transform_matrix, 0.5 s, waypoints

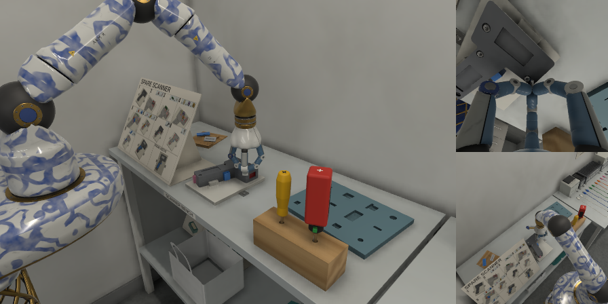R 549 -123 853, 0 2 -100, 21 -98 -2, 3, tips 0 -9 131, 8 5 132, -8 5 131. Base. Camera -13 -743 1303, 57 71 -42, 77 -64 -5
matrix: 0.977 0.212 0.003 0.549 0.212 -0.977 0.018 -0.123 0.007 -0.017 -1.000 0.853; gripper: 0.003; thumb: 0.000 -0.009 0.131; index: 0.008 0.005 0.132; middle: -0.008 0.005 0.131
base: 0.000 0.000 0.000

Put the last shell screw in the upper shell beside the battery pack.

matrix: 0.977 0.213 0.003 0.548 0.213 -0.977 0.018 -0.122 0.006 -0.017 -1.000 0.849; gripper: 0.000; thumb: 0.000 -0.008 0.131; index: 0.006 0.003 0.129; middle: -0.007 0.004 0.131
